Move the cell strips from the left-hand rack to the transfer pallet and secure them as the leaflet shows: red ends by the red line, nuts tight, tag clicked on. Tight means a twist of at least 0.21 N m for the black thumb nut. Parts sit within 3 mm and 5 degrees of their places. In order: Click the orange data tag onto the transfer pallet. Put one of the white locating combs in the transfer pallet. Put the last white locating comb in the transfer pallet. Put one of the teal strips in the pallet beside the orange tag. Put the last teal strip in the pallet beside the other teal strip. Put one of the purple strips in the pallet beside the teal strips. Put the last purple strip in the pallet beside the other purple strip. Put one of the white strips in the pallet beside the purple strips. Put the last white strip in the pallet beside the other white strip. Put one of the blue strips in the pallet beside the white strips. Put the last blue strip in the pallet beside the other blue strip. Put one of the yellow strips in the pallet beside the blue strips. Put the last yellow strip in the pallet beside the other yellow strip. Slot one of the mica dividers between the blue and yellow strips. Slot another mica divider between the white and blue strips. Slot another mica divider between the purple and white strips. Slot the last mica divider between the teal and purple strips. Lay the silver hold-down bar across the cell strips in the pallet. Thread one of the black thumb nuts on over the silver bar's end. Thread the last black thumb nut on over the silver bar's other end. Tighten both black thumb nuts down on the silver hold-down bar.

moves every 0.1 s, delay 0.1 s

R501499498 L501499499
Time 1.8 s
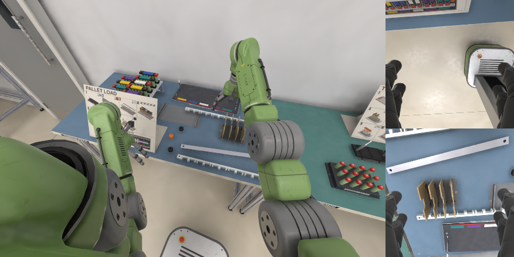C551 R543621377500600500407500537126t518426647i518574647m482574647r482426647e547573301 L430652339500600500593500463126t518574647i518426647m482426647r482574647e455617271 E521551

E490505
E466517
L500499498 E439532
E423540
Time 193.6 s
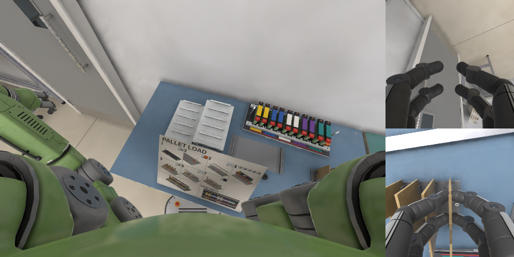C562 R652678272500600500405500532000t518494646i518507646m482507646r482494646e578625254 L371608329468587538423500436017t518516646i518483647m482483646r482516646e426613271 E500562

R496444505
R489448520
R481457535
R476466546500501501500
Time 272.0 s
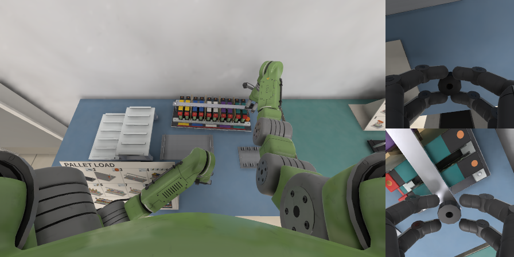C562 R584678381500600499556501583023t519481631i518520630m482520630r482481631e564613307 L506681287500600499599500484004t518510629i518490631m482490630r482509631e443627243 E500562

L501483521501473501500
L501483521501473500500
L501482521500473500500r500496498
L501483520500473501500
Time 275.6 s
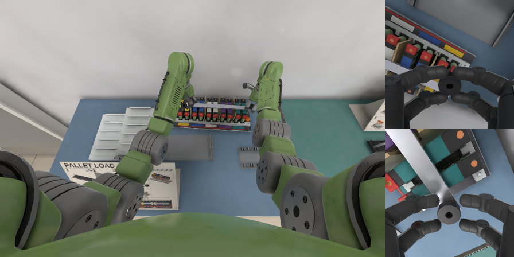C562 R584678380500600499556501583023t519481631i518520630m482520630r482481631e564614306 L489657368500600500410500457004t519510630i518490631m482490630r482510631e466615297 E500562

L487506517501473499500
L486506517501473499500
L486506517501473500500
L486507517501473500500i500505498m500502499r500495498
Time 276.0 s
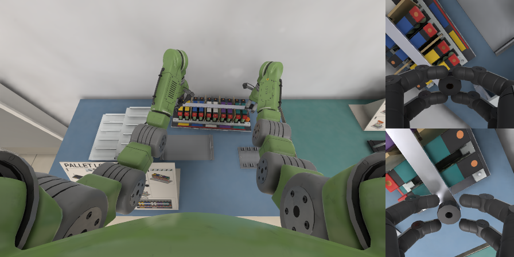C562 R584678380500600499556501583023t519481631i518520630m482520630r482481631e564614306 L484660376500600500435500424004t519510630i518490631m482490630r482510631e465615303 E500562

L486507517501473500500
L486509516501473500500
L488514515501474500500i500504498
L489520513501479500500
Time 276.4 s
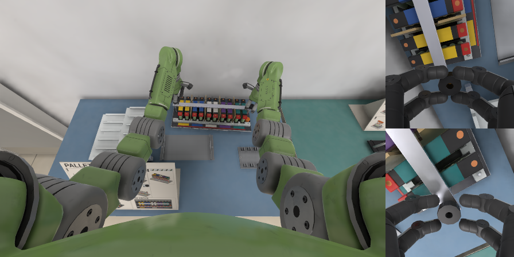C562 R584678380500600499556501583023t519481631i518520630m482520630r482481631e564614305 L478664384500600500471500404004t519510630i518490631m482490630r482510631e463612309 E500562

L493523507501487499500
L497520502
L499511499501499500500m500501499r500496498
hold
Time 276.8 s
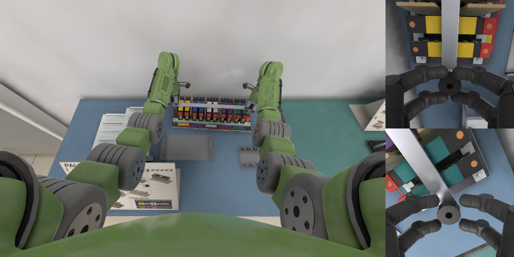C562 R584678380500600499556501583023t519481631i518520630m482520630r482481631e564614305 L476673388500600500492500400004t519510630i518490631m482490630r482510631e462611312 E500562

hold
L499499498
hold
hold
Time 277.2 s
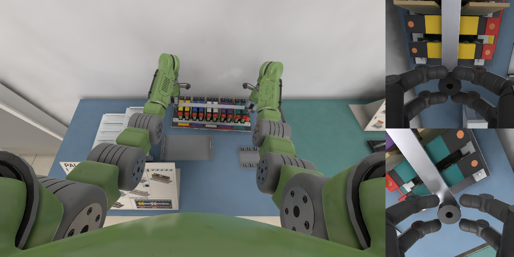C562 R584678380500600499556501583023t519481631i518520630m482520630r482481631e564614305 L476674388500600500492500400004t519510630i518490631m482490630r482510631e462612312 E500562

L498499498
hold
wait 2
L499500498
L499503497500499499500
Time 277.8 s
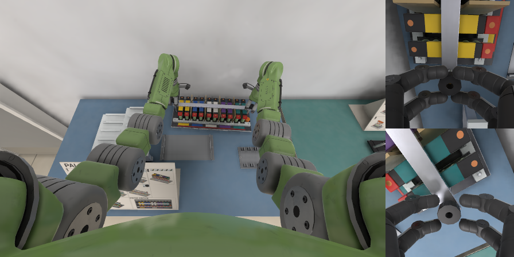C562 R584678380500600499556501583023t519481631i518520630m482520630r482481631e564614305 L475674388500600500492500400004t519510630i518490631m482490630r482510631e462612311 E500562

L499505497
L499504498
L499505498m500502499r500495498
L499507498i500505498m500503499r500494498
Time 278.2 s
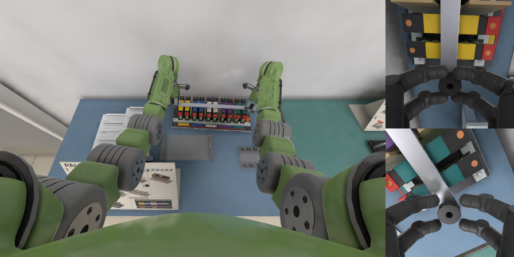C562 R584678380500600499556501583023t519481631i518520630m482520630r482481631e564614306 L475675388501600501493501400004t519510630i518490630m482490629r482510631e461613311 E500562

L499499499t500498499i500506498m500504499r500493497
Li500506498r500492497
Li500507497m500504498
L499500498
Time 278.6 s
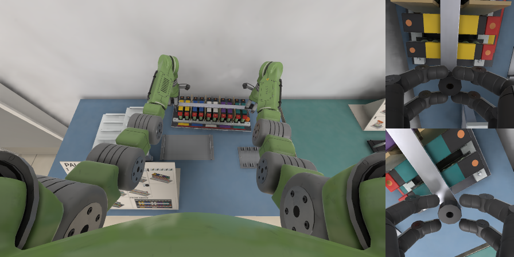C562 R584678380500600499556501583023t519481631i518520630m482520630r482481631e564614306 L475675388501600500493500400004t519510629i518490630m482491630r482510631e461612312 E500562

hold
hold
L500498497
L500497497t500499499i500505497m500503498r500494497
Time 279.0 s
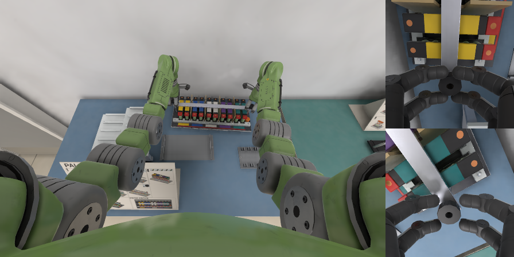C562 R584678380500600499556501583023t519481631i518520630m482520630r482481631e564614306 L475675388501600500493500400004t519510629i518490631m482491630r482510631e461612311 E500562

L499497499i500504498m500502499
Lr500495498
Lt499500500m500501499
hold
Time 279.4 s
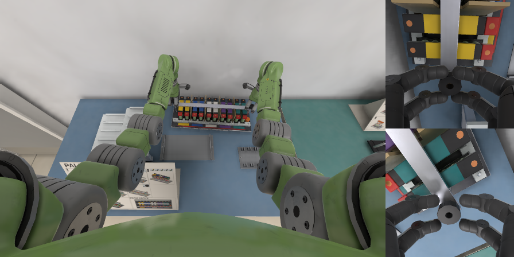C562 R584678380500600499556501583023t519481631i518520630m482520630r482481631e564614305 L475675388501600500493500400004t519510629i518490631m482491630r482510631e461613311 E500562

hold
L499501498m500502499
L499503498t500499500
L499504498500501501500
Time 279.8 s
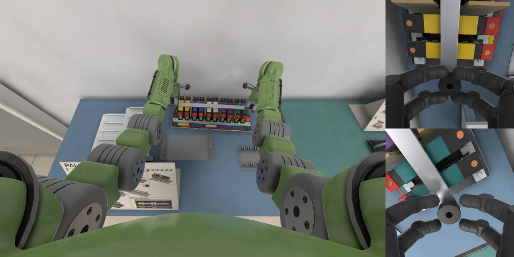C562 R584678380500600499556501583023t519481631i518520630m482520630r482481631e564614305 L475675388501600500493500400004t518510629i518490631m482490630r482510631e461613311 E500562

L499506498i500505497m500503498r500494497
L499508498500500500500
L499499499t500498499i500506497m500504498r500493496
Li500507497r500492496
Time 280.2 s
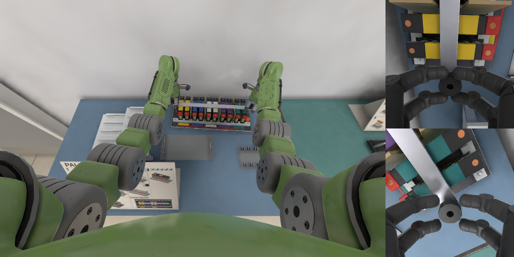C562 R584678381500600499556501583023t519481631i518520630m482520630r482481631e564614306 L475676389500600501492501400004t518510629i518490630m482491629r482510630e461613312 E500562

Li500507497r500492497
hold
hold
L499499497
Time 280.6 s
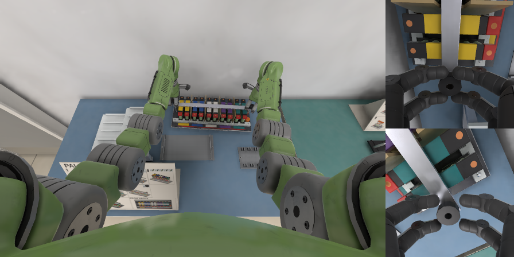C562 R584678380500600499556501583023t519481631i518520630m482520630r482481631e564614305 L475675388500600500493500400004t518510629i518490630m482490629r482510631e462612311 E500562

L499499497
L499497498i500506497r500493496
L499496498r500494497
Lt500499499m500503498
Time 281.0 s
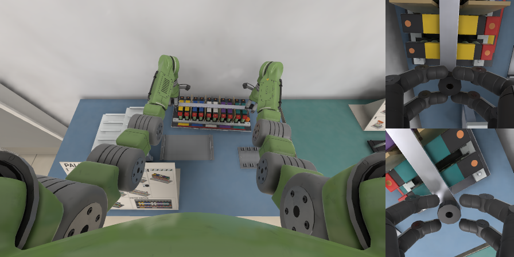C562 R584678380500600499556501583023t519481631i518520630m482520630r482481631e564614306 L475675388500600500493500400004t518510629i518490630m482490630r482509631e461613311 E500562

Li500505498
Lt500499500m500503499
hold
L499499499
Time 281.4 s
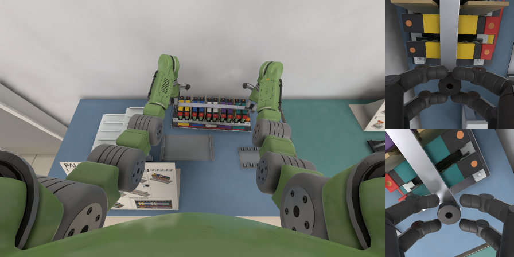C562 R584678380500600499556501583023t519481631i518520630m482520630r482481631e564614305 L475675388500600500493500400004t518510629i518490631m482490630r482509631e461613311 E500562

L499501499m500502499r500495498
L499504500i500504498
L499505500500500499500t500501500m500501499r500496498
L499506499
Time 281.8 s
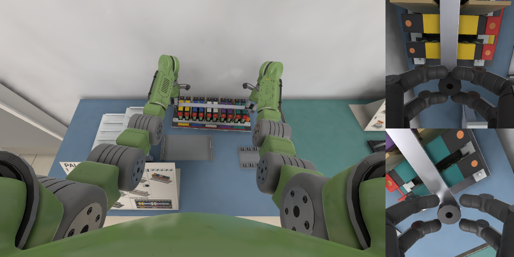C562 R584678380500600499556501583023t519481631i518520630m482520630r482481631e564614306 L476675388500600501493501400004t518510630i518490631m482490630r482510631e462612311 E500562

L499505498
L499503498t500499500m500502499r500495498
L498501498t500499499i500505497r500495497
Lt500498499m500503498r500494497
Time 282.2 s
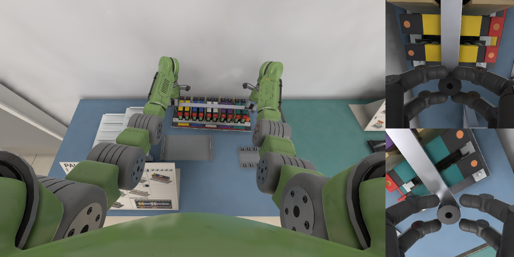C562 R584678380500600499556501583023t519481631i518520630m482520630r482481631e564614305 L476678388501600500493500400005t519511630i518490631m482490630r482510631e461612311 E500562

Lt500499499
Li500506497
L498501498500510500500
L498500498500530500500t500499499m500504498r500493497
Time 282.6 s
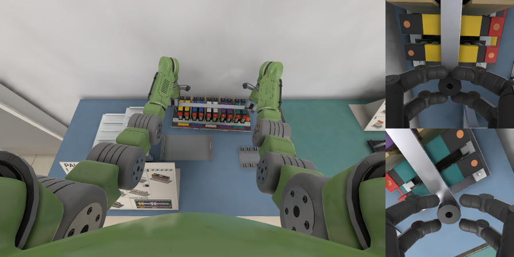C562 R584678380500600499556501583023t519481631i518520630m482520630r482481631e564614306 L476678388501600500491500400004t519510629i518490630m482490629r482510630e461612311 E500562

L498500498500546500500t500498499
L498500498500551500500i500507497
L498500498500552500500
L498501498500552500500
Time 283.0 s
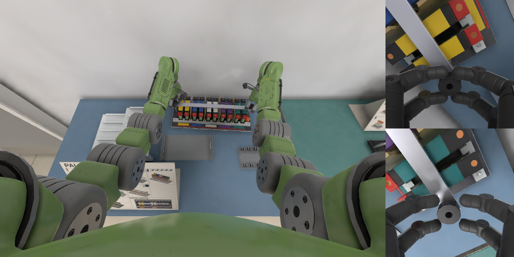C562 R584678380500600499556501583023t519481631i518520630m482520630r482481631e564614306 L476678388501600500431501428004t519510629i518490630m482490629r482510631e461612312 E500562

L498500498500552500500
L498500498500552500500
L498500498500551500500i500506497
L498501498500551500500t500499499r500494497
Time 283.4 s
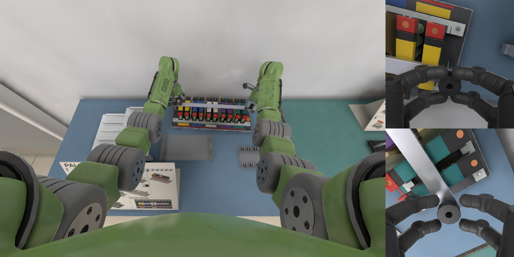C562 R583678380500600499556501583023t519481631i518520630m482520630r482481631e564614306 L475678388501600499400501497004t519510629i518490630m482490629r482509631e461611312 E500562

L498501498500552500500m500503499
L498500498500552500500
L498500498500552500500
L498500498500552500500
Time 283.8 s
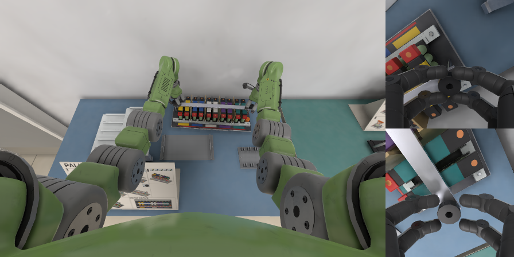C562 R583678380500600499556501583023t519481631i518520630m482520630r482481631e564614306 L475678388500600499427501568004t519510629i518490630m482490630r482509631e461609312 E500562

L498500498500551500500
L498500498501551500500
L498500498501552500500
L498500498500552500500
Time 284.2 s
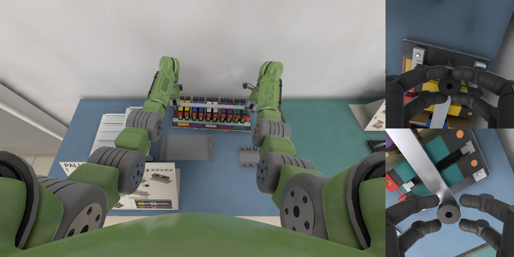C562 R583678380500600499556501583023t519481631i518520630m482520630r482481631e564614306 L476678388500600500496500600004t519510629i518490630m482490629r482510631e461608312 E500562

L498501498500552500500
L498501498500552500500
L498500498500551500500
L498500498500551500500
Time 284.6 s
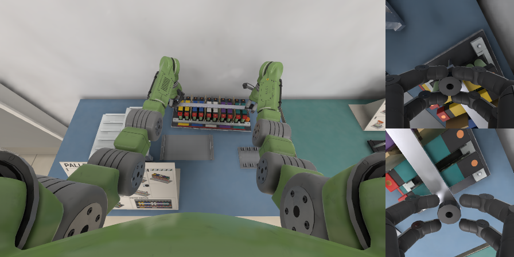C562 R584678380500600499556501583023t519481631i518520630m482520630r482481631e564614306 L476678388499600500568501574004t519510629i518490630m482491629r482510631e462607312 E500562

L498501498500552500500
L498501498501552500500
L498500498500552500500m500504498r500493497
L498500498500552500500
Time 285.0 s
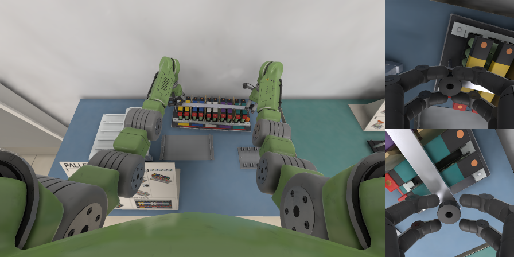C562 R583678380500600499556501583023t519481631i518520630m482520630r482481631e564614306 L475678388499600501600501505004t519510629i518490630m482491629r482510630e462606312 E500562

L499500498500552499500
L498501498500551500500
L498501498500541500500
L498501498500521500500
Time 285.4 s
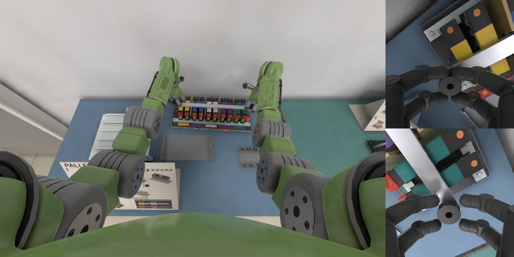C562 R584678380500600499556501583023t519481631i518520630m482520630r482481631e564614306 L476678388500600501576501434004t519510629i518490630m482491629r482510631e462604312 E500562

hold
Li500506497
L498501498500500499500
hold
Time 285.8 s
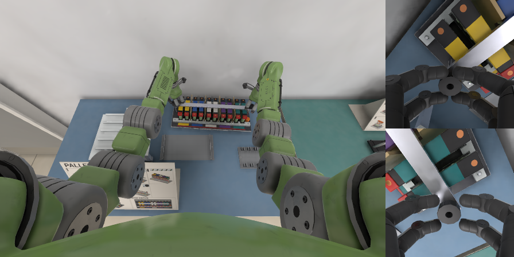C562 R583678380500600499556501583023t519481631i518520630m482520630r482481631e564614306 L475678388500600501568501426004t519510629i518490630m482491629r482510631e462603312 E500562

hold
L499499499500500500500
hold
hold
hold
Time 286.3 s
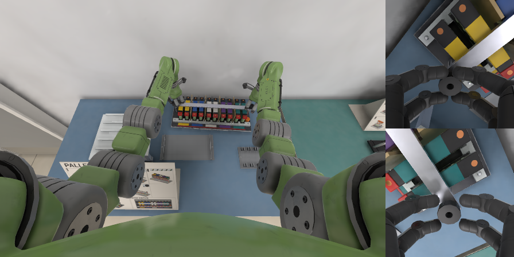C562 R584678380500600499556501583023t519481631i518520630m482520630r482481631e564614306 L476678388500600500567500426004t519510629i518490630m482491629r482510631e462603313 E500562

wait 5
Lt500501500i500502498m500500499r500496498
Lt500506501i500496499m500495500r500504499
Lt500508502i500491500m500491501r500508500
Lt500508502i500490501m500490502r500509501
Lr500508500
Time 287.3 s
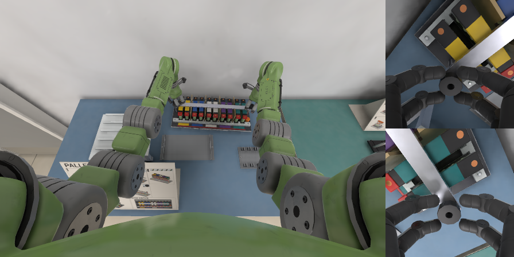C562 R584678380500600499556501583023t519481631i518520630m482520630r482481631e564614306 L476678389500600501567500426016t519517631i518485630m482485630r482515630e462603312 E500562

Lt500501499i500498500m500497500r500503500
Lt500500499
Lr500499500
Lm500501500
hold
hold
L499499498
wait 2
R499499498500476500500 L499500497500475500500
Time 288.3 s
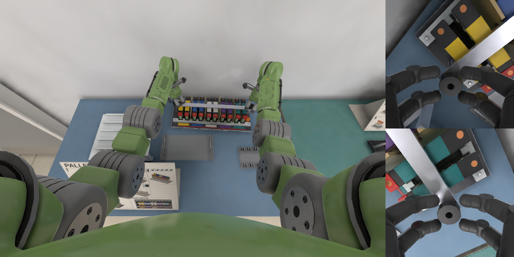C562 R584678380500600499556501583023t519481631i518520630m482520630r482481631e564614305 L476678388500600500567500426023t519519630i518481630m482481630r482519630e462603312 E500562

R499499498500452500500 L499501497500450500500
R499499498500443500500 L499500497500442500500
R499498499500442500500 L499499498500443500500
R499498499500442500500 L499499498500442500500
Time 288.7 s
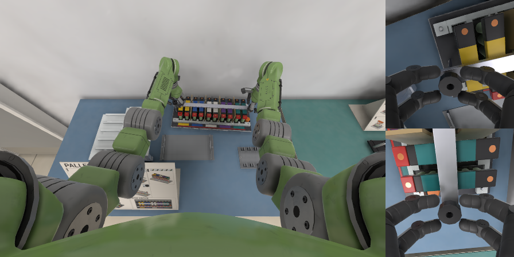C562 R584678380500600499502501600023t519481631i518519630m482520630r482481631e564614305 L475678388500600500597500476023t519519630i518481630m482481630r482519630e462605312 E500562

R499498499500443500500 L499499499500442500500
R499499498500443500500 L500498499500442500500
R499499498500443500500 L500499498500442500500
R499498498500443500500 L499499498500442501500
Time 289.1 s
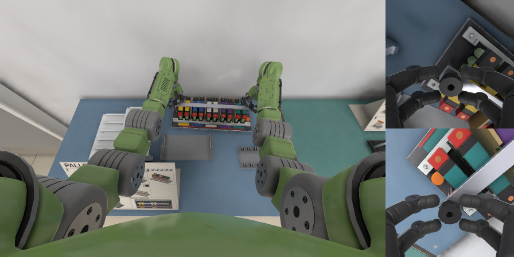C562 R584678380501600500425501566023t519481631i518519630m482520630r482481631e564613305 L475678388500600500581500559023t519519630i518481630m482481630r482519630e462607312 E500562

R499498498500442500500 L499499498500442501500
R499499498500442500500 L499499498501443500500
R500499499500443500500 L499499498501443500500
R499498499500443500500 L499499498500442500500
